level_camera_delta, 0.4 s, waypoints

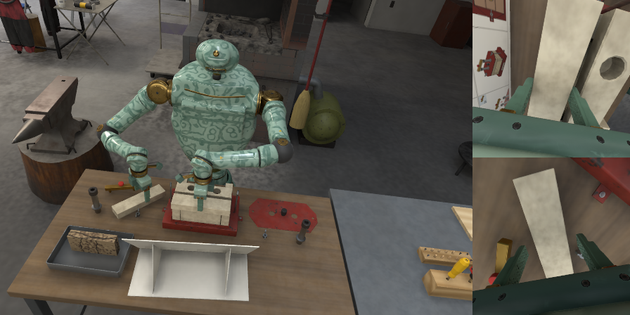R -301 1053 991, 0 100 1, 66 0 -75, 78. L -37 949 870, 0 100 0, 6 0 100, 56. Base. Camera 1108, 7 63 77, 99 -10 0

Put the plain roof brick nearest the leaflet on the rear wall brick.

R490526490499500500500 L501503501500500500490 B500500500
